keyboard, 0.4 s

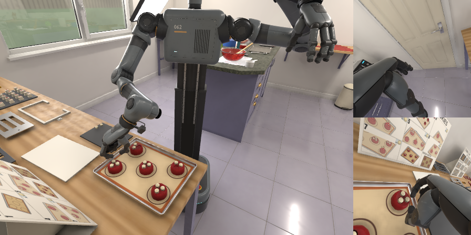R -225 516 539, 1 100 0, -95 1 -30, 10, tips 17 28 108, 26 65 110, 6 43 75, -13 40 66. L 387 127 594, -2 100 0, -11 0 99, 96, tips 17 13 122, 29 -106 123, 6 -107 125, -18 -107 121. Base. Camera 572, 1 53 85, 100 -2 0

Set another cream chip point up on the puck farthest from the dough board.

R> d3 r5 s1 q7 x1
